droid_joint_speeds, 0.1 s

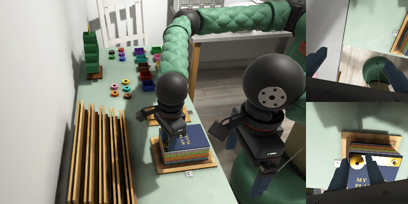R joints 92 2 -89 72 -89 92 -123, 826 237 89, 0 0 -100, 23 -97 0, 31. L joints 112 65 -96 99 -79 102 -150, 745 478 256, -1 0 -100, -8 -100 0, 110. Torso joints 526. Camera 1006 752 684, -19 -76 -62, -97 24 1

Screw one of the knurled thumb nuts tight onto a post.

[0.00, -0.01, 0.01, 0.00, -0.01, 0.01, -2.09, 0.71, 0.00, 0.00, 0.00, 0.00, 0.00, 0.00, 0.00, 0.00, 0.000]
